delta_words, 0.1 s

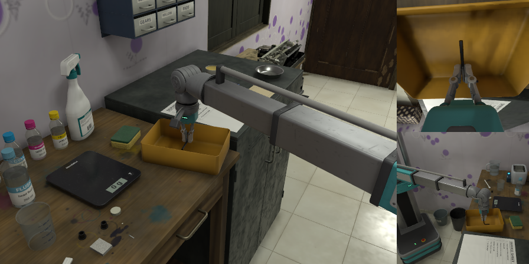R -32 567 899, 0 100 0, -96 0 29, 5. Camera 623, 0 52 86, 100 0 0

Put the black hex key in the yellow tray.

R down 28 close 5
